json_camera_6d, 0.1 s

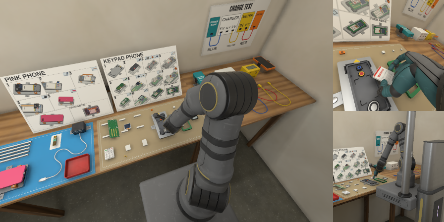R 19 48 796, -31 39 87, 59 -64 50, 18, tips 14 18 91, 14 59 92, 6 37 54. Base. Camera 692, 0 -62 -78
{"arm": {"position": [0.019, 0.048, 0.796], "rotation": [-0.749, -0.662, 0.034, 0.586, -0.638, 0.500], "gripper": 0.018, "thumb": [0.014, 0.018, 0.091], "index": [0.014, 0.059, 0.092], "middle": [0.006, 0.037, 0.054]}, "base": [0.000, 0.000, 0.000]}

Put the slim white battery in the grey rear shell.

{"arm": {"position": [0.007, 0.058, 0.790], "rotation": [-0.603, -0.787, 0.132, 0.759, -0.514, 0.401], "gripper": 0.003, "thumb": [0.014, 0.022, 0.089], "index": [0.015, 0.053, 0.089], "middle": [0.006, 0.038, 0.053]}, "base": [0.000, 0.000, 0.000]}
